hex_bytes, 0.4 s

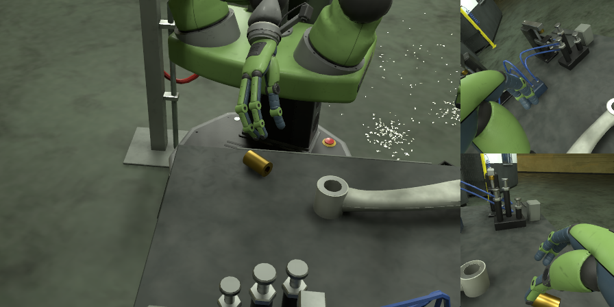R 105 577 827, 33 84 -44, -61 -16 -77, 51, tips 16 38 146, 23 104 144, 6 104 144. L 371 407 710, 0 100 0, 38 0 93, 118, tips 15 28 141, 23 -110 144, 6 -110 144. Camera 673, 2 62 78, 100 -3 0

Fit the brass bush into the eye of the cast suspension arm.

5C07C274F824AE397F91E8008008008008008008008008008047FF7FF800800800000800800800800800800800800800
